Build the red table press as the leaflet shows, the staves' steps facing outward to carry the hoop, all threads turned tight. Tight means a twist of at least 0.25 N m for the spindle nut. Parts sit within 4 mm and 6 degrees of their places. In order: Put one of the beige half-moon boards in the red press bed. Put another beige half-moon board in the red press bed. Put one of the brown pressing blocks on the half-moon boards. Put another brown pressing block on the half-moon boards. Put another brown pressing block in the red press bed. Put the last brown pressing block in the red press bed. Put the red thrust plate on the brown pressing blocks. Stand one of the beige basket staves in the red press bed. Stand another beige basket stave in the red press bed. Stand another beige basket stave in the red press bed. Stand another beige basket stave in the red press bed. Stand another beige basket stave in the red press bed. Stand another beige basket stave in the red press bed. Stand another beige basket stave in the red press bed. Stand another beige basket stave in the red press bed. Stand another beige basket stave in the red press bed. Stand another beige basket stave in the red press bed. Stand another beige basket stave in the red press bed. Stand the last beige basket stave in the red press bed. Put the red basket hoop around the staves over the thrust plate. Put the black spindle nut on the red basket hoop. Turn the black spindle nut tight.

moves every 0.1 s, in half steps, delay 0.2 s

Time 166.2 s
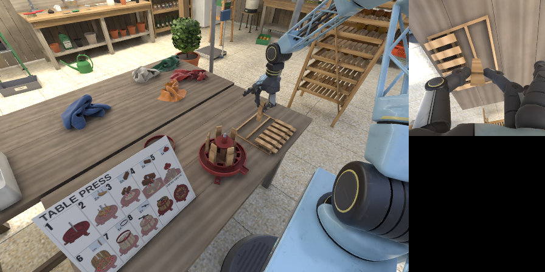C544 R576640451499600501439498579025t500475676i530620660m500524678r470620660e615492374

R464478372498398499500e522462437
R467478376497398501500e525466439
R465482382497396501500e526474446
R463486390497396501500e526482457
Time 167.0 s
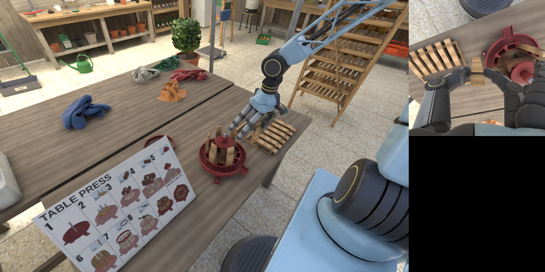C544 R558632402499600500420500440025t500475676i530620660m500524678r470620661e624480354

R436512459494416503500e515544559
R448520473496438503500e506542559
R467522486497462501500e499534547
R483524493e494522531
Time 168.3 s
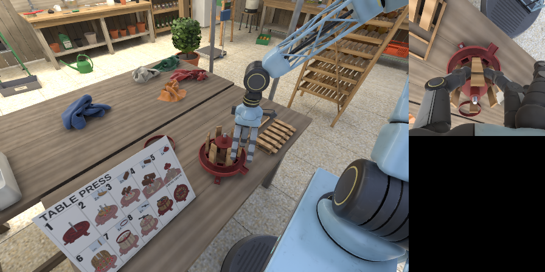C544 R543639392499600496478496402025t500475676i530620660m500524678r470620661e625491369

Ri500492506r500492506
Ri500492505r500492506
Ri500492505r500492505
Ri500492505
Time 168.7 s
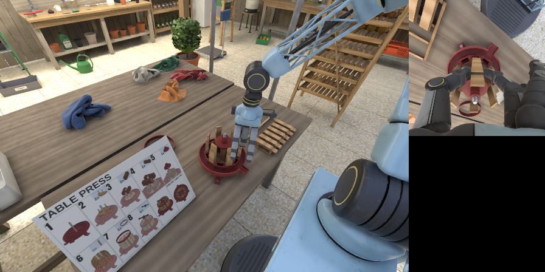C544 R543639392499600496478496402023t500477675i530612667m500523677r470613667e625491369

R499502502501500498500i500492505
Ri500492505r500495503
R497502501502500497500i500493503r500494503
R498502499
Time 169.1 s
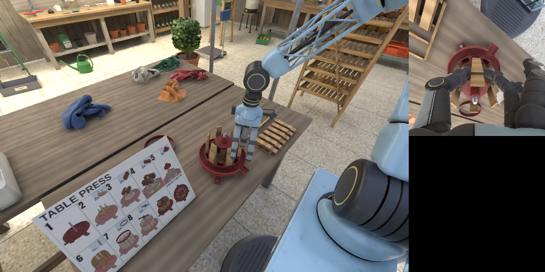C544 R543639392499600496478496402023t500477675i530602673m500523677r470605671e624491370

hold
R500502500i500498501r500496502
R500504500
R498506499
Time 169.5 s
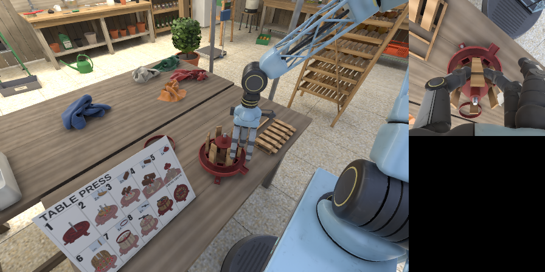C544 R543639392501600497478497402023t500477675i530596675m500523677r470599674e623491370

R498506499
R500510500
R502514501
R500518500
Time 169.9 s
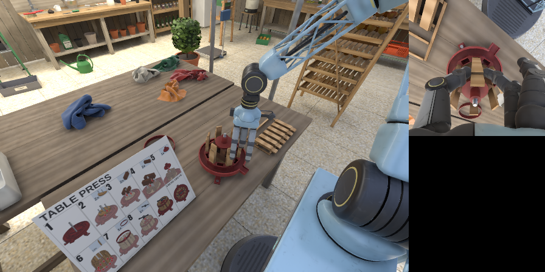C544 R542641392500600497478497402023t500477675i530595676m500523677r470596676e622491371

R500520500
R500520500
R500514500
R501508498
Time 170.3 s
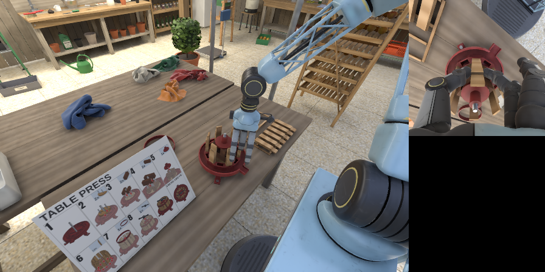C544 R542645392501600497478497402023t500477675i530595676m500523677r470596676e620493374

hold
R500502500
hold
hold
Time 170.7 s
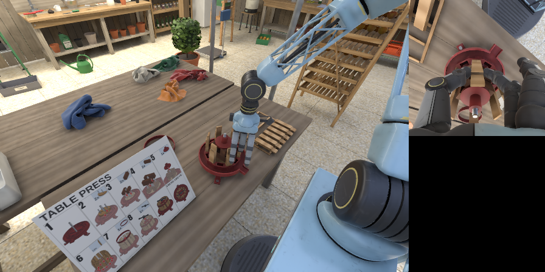C544 R542647392500600497478497402022t500477675i530595676m500522677r470596676e620494375

R500500500t500504499m500494498r500499500
Rt500501500m500498500
R500500500t500499500m500501500r500501500
Rr500501500
Rt500499500m500501500
R500498500t500499500
R500490500t500497500m500503500
R500480500t500496500m500504500
R500462500t500496500i500505497m500503500r500505497
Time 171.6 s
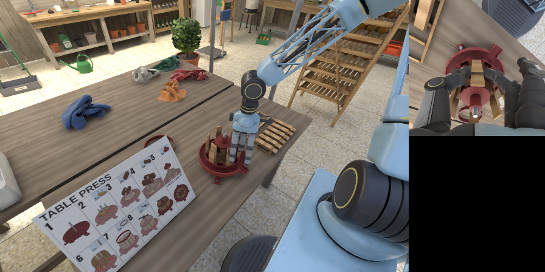C544 R542646392501600497478497402027t500474676i530595676m500525678r470597676e620493374

R500452500t500497500i500516491r500515491e517480466
R501468498t500498500i500520488r500520487e512488479
R500490500i500519488r500516489e506498494
Rt500499500i500515490m500501500r500513490e502502501
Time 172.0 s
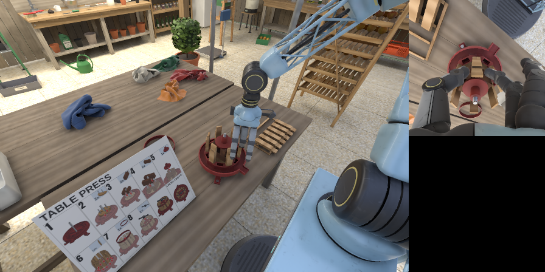C544 R543638392501600497478497402034t500470676i530608669m500528678r470609669e623490368

Ri500509493r500509493
R501498498500504500500i500505495
R503488499500516500500i500503497r500504497
R506476501500534500500
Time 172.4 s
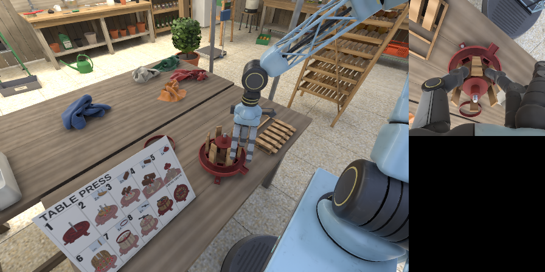C544 R542638392500600497477497403035t500470676i530622659m500528678r470623658e623490368

R511460501503562499500
R514448503503588499500e473442421
R515452506503600499500e467446420
R518466513500604500500
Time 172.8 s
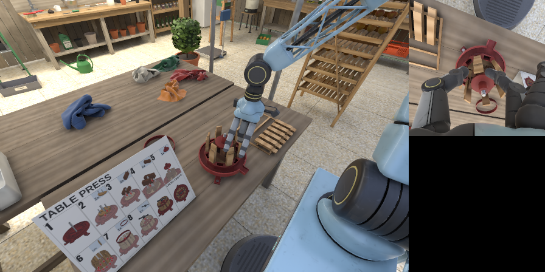C544 R545630393500600498437499422036t500470676i530624657m500529678r470625657e619480356

R524486523501604498500
R530502533501602498500
R537522544501600498500
R545540551500600500500e482512531
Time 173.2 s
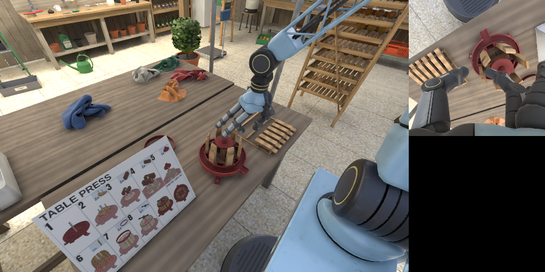C544 R550626397500600500400500491036t500470676i530625657m500529678r470625657e609473344

R552550550500600500500e489516540
R559552547501602498500e487516539
R560548536503604499500
R559548526503602499500
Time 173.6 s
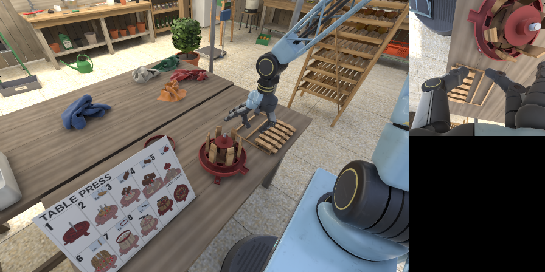C544 R561636408499600499423500563036t500470676i530625657m500529678r470625657e606476352

R555546517503600499500
R549546514503600499500
R549548511504600497500e470514529
R550552510504602497500e464518535
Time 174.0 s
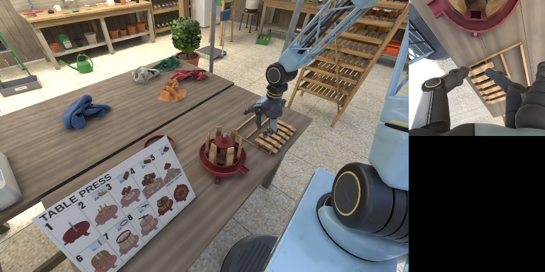C544 R573646413499600501490499600036t500470676i530625657m500529678r470625657e601478358

R548556509504602497500e457522540
R545558509504600497500
R537558507504582497500
R527554506502560497500
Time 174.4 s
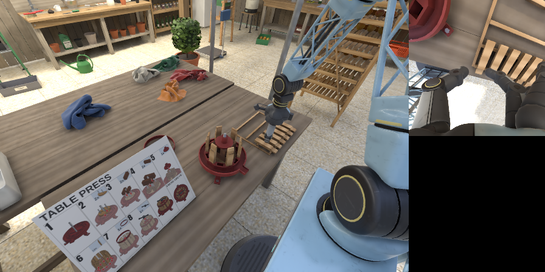C544 R583658416502600502563497578036t500470676i530625657m500529678r470625657e594484367

R515546502502532497500
R503534499501510498500
R499520497
R500510500
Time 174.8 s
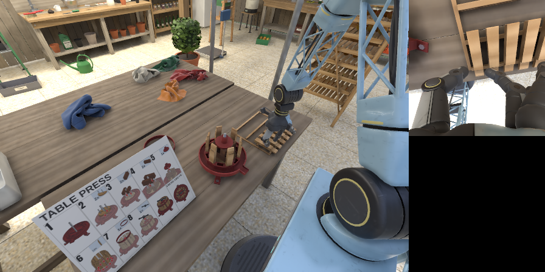C544 R587668417503600502583496556036t500470676i530625657m500529678r470625657e589490375

hold
hold
hold
R498516499
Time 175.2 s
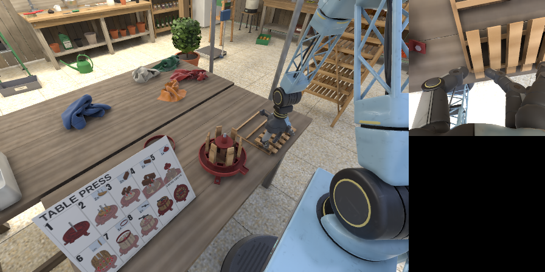C544 R587669417504600502583496556036t500470676i530625657m500529678r470625657e588491377

R498530499
R500528500
R498516499
R494504494
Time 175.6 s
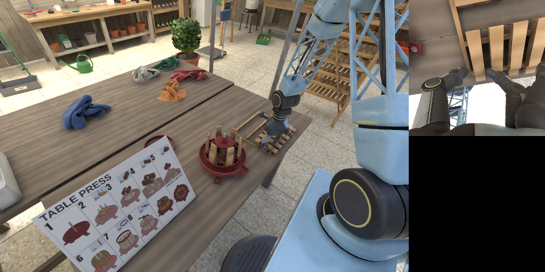C544 R587674417504600502583496556036t500470676i530625657m500529678r470625657e587494380

R490500490
R489500487
R491500488
R496506495
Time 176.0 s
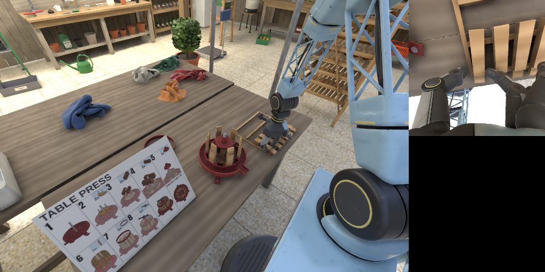C544 R585675415504600502582496556036t500470676i530625657m500529678r470625657e585494380

R500510500
R503514504
R502512501
R500508500
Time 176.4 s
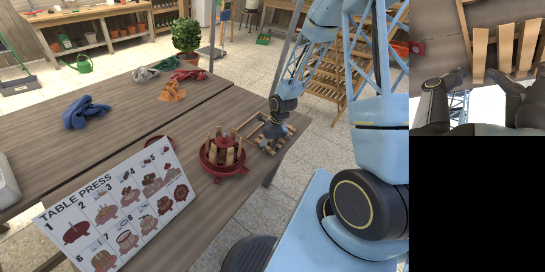C544 R585676415504600502582496556036t500470676i530625657m500529678r470625657e584496382

R500502500
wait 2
Rt500502500m500499500
Rt500505500m500496500
hold
Rt500505500m500496500
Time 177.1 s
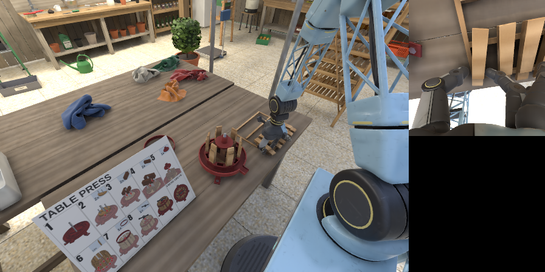C544 R585677415504600502582496556033t500471676i530625657m500527678r470625657e584497383

Rt500505500m500496500
Rm500496500
Rt500501500m500499500
Ri500498502r500498502
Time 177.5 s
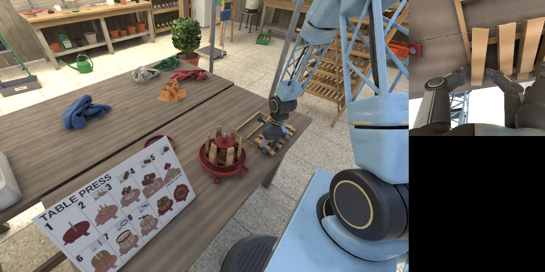C544 R585677415504600502582496556025t500476676i530624657m500524678r470625657e584497383

R500496500i500497503r500497503
R502480505505498503500i500497503
R502462513509498505500r500499501
R498446515511500509500i500498501
R489438519513500510500i500499501
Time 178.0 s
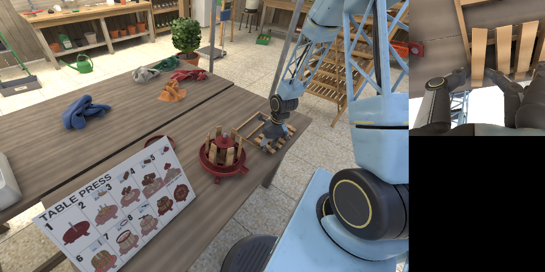C544 R585673416502600506582495557025t500476676i530622660m500524678r470622659e587493379

R485440523511500509500
R481446526509498508500m500498499
R484458525i500499501
R487470518500500500500
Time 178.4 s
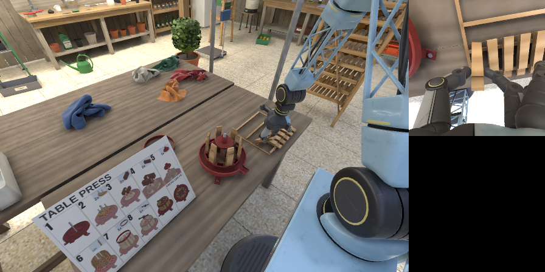C544 R582660421496599514582495557025t500476676i530621660m500524678r470622659e594485369

R492484509487500490500t500501500e477500501
R499496502473500483500
R503502499467500477500
R501506498467500477500t500502499m500499500
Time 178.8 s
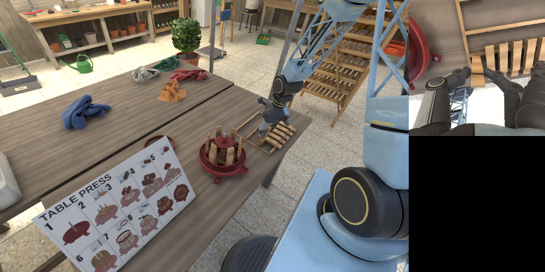C544 R580656423502600505582496557025t500475676i530620661m500524678r470622659e590484368

R501512498479500484500
R503518499
R501518498
R498512499t500501500
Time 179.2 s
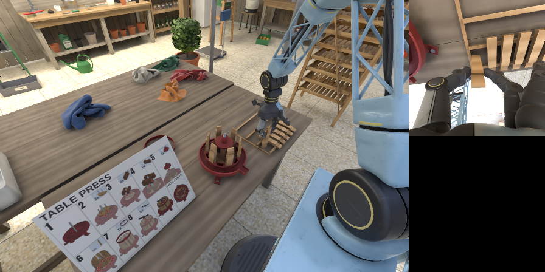C544 R581659422513599490581496558025t500476676i530620661m500524678r470622659e582489374

R500508500
hold
hold
hold
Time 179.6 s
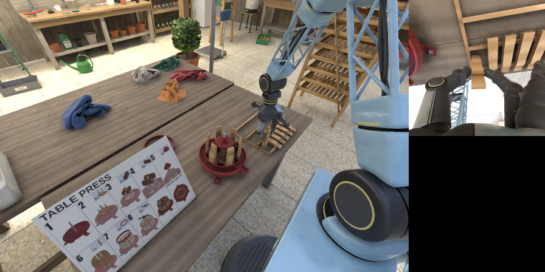C544 R581660422513599490581495558025t500476676i530620661m500524678r470622659e581490375

R500502496503500502500
R502502492508500502500
R504502493508500502500
R502500497505500503500
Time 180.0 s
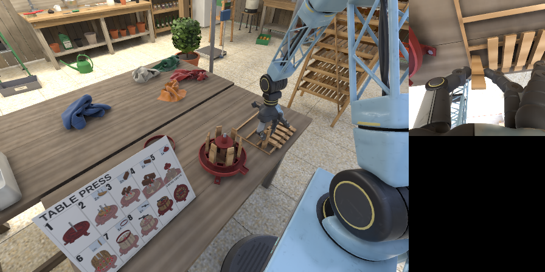C544 R581661421512599493581494558025t500476676i530620661m500524678r470622659e582489374

hold
hold
hold
hold
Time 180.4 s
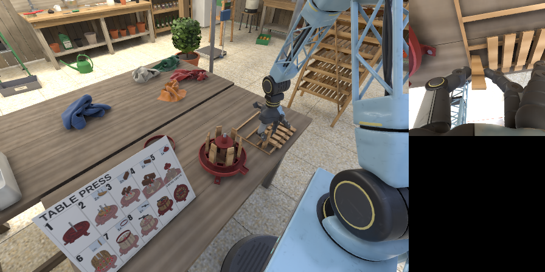C544 R581661421511599495581494558025t500476676i530620661m500524678r470622659e582489374

Rt500501500m500499500
Rt500499500m500501500
hold
Rt500498500m500501500
Rm500502500
Rt500496500m500504500
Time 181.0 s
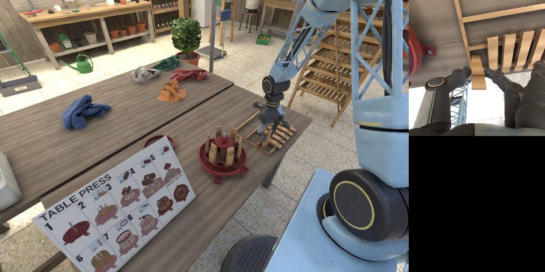C544 R581661421511599495581494558027t500475676i530620661m500525678r470622659e582489374

Rt500494500i500502498m500505500r500501499
Ri500503497m500503500r500502498
Ri500504497
R500500500500496500500
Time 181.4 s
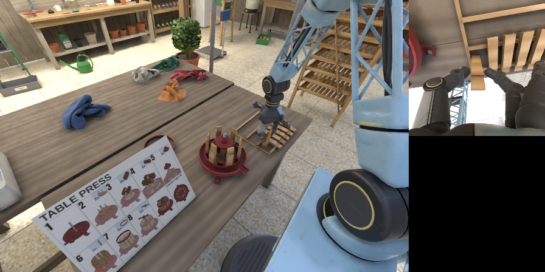C544 R581661421511599495581494558036t500470676i530621660m500530678r470622659e582489374

R501490498500478500500r500503497
R500482496503454499500
R501480494506426501500r500504496
R501486494507406504500e546480475
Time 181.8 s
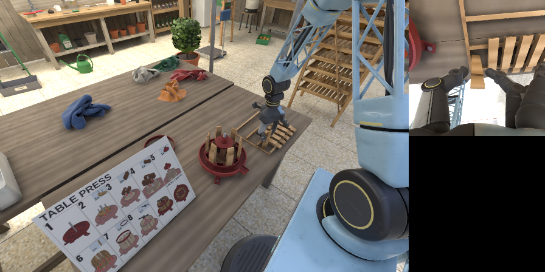C544 R582659421512599498570494571038t500469676i530624657m500530678r470622660e583487371

R505490496504408505500
R506490497504416505500
R503490495503424506500
R503492495502434505500
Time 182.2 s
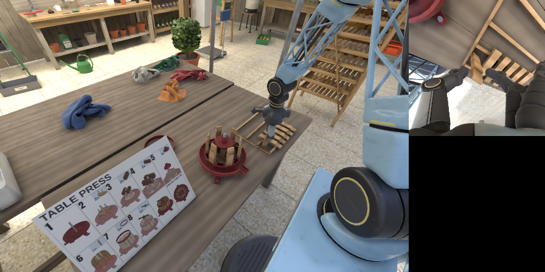C544 R582656420507599509509491599038t500469676i530624657m500530678r470622660e593483367

R505496498502442505500
R503496499501444507500
R504494497499448506500
R504494497500456504500
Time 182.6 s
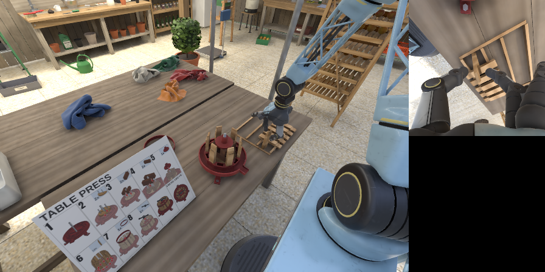C544 R582655420498599511463489592038t500469676i530624657m500530678r470622660e608483365

R500498500501470503500
R500500500
R500500500499498502500
hold
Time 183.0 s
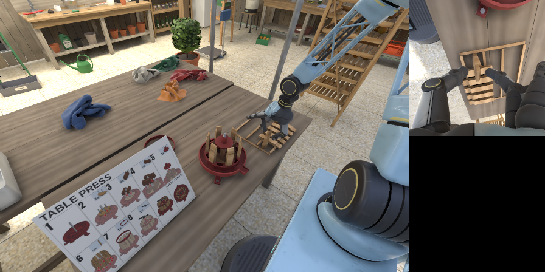C544 R583654420493599510442488581038t500469676i530624657m500530678r470622660e616484364

hold
R501500503t500503500m500497500r500503497
R502500505500502500500t500506500m500495500
Rm500495500
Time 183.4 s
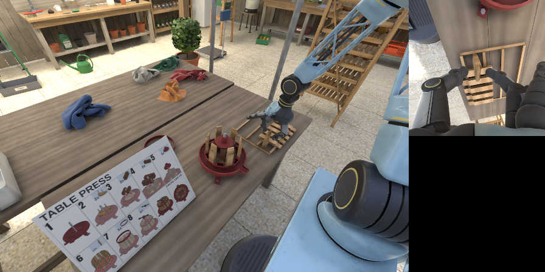C544 R583654420493599510442488581037t500469676i530624657m500529678r470622660e618485364

R500500500500502500500t500506500m500495500
R498500499t500506500m500495500
Rt500506500m500495500
Rt500506500m500495500
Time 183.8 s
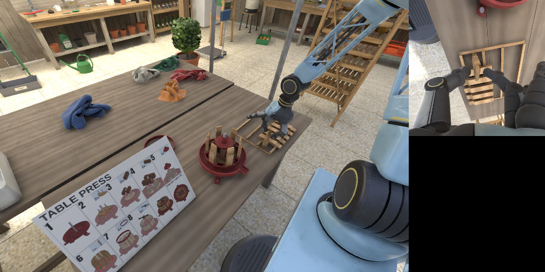C544 R583654420493599510443488582024t500476676i530624657m500523678r470621660e617485364

Rt500506500m500495500
Rt500505500m500495500
Rt500505500m500495500
Rt500505500m500494500
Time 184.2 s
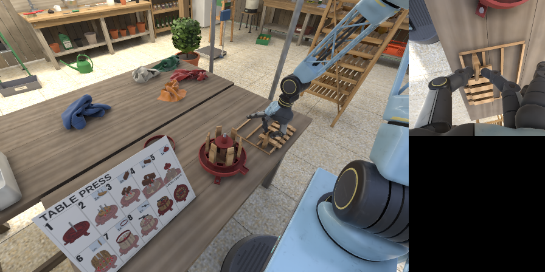C544 R583654420493599510443488582011t500483676i530624657m500517678r470621660e617485364

Rt500505500m500494500
Rt500505498m500492497r500503497
R500496500t500515493i500496504m500477488r500500499
R500482500t500524487i500493506m500463478r500497503e513494485
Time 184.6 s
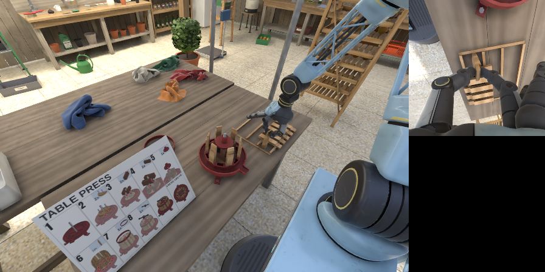C544 R583654420493599510443488582005t500486677i530624657m500514679r470621661e617485364

R495460502t500526485i500493506m500461475r500494504
R470436508500494500500t500527485i500492506m500460475r500494504
R440422517500488500500i500492506r500493505
R410430518500486500500t500526486i500492506r500492505
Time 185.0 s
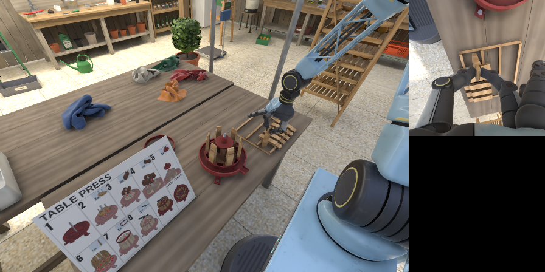C544 R580646421493599510442488581002t500487675i530617664m500513678r470613666e619482358

R388444515500488500500i500492505r500492505
R374460507500490500500i500494504r500493504e455498511
R371472501500492500500r500493504
R372480504499492502500i500495502r500494503
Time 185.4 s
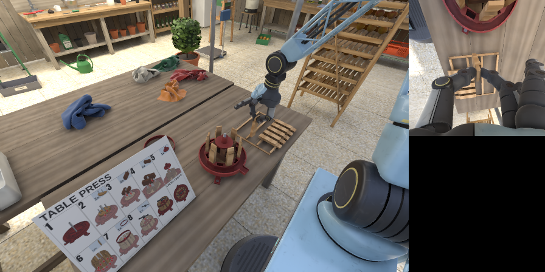C544 R557633424493599509435488575002t500487675i530607671m500513678r470605672e610478356

R371482510499492502500i500497502
R370482512500492500500i500497502r500497501
R372482504502492501500i500496502r500496501e446518534
R382488477501492503500i500499500r500496501e448510519
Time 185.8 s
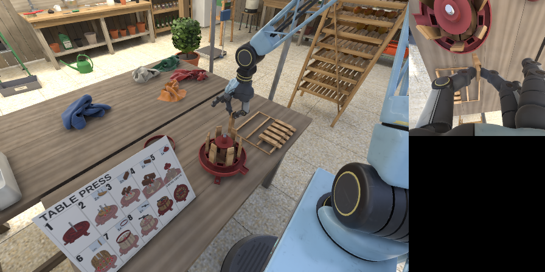C544 R529628425492599508431489571002t500488675i530603673m500513678r470598675e597481363

R398496452i500499500e445502504
R432510446i500498501e456498496
R468524450e471500498
R497528469
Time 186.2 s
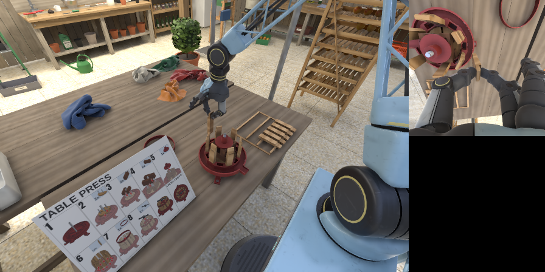C544 R507628417492599508428488569002t500488675i530601674m500513678r470594676e586482365

R508524482
R508516491
hold
hold
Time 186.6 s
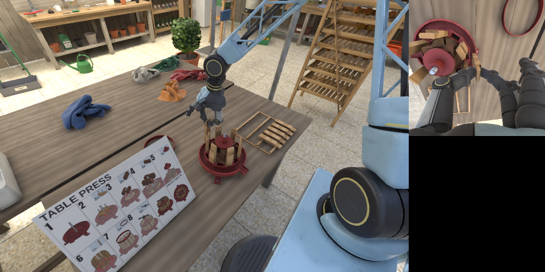C544 R507633412491599508428488568002t500488675i530598675m500513678r470594676e584482365

R502500501
hold
hold
hold
hold
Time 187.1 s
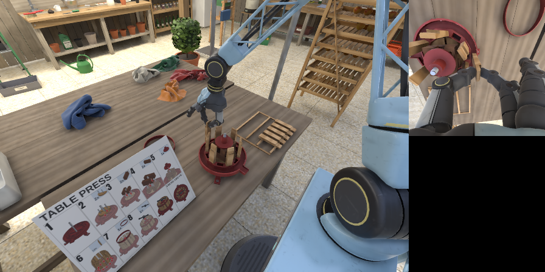C544 R507633412491599508428488569002t500488675i530598675m500513678r470594676e584482365

hold
R506502494
R511502488
R514502487502500501500
R514504487
R513504489502502501500
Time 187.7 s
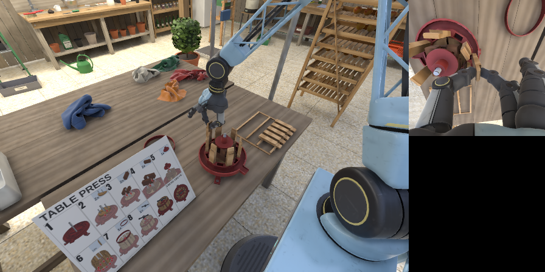C544 R509634410491599509428487568002t500488675i530598675m500513678r470594676e585481364

R509502492
R507500492
R505502496
hold
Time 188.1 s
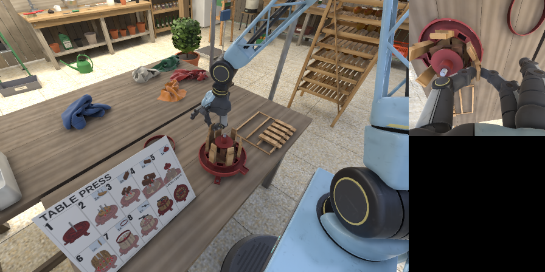C544 R512634408490599510429486569002t500488675i530598675m500513678r470594676e585480362

R501502498
R498504499
R500506500
R500506500
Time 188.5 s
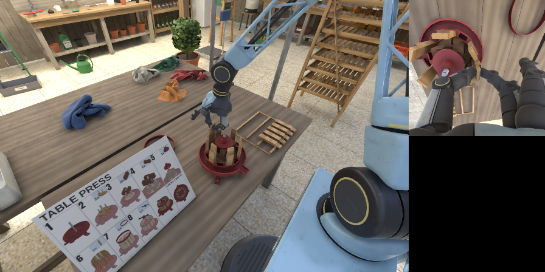C544 R512635408490599510429486569002t500488675i530598675m500513678r470594676e585480362

R500508500
R500510500
R500510500
hold
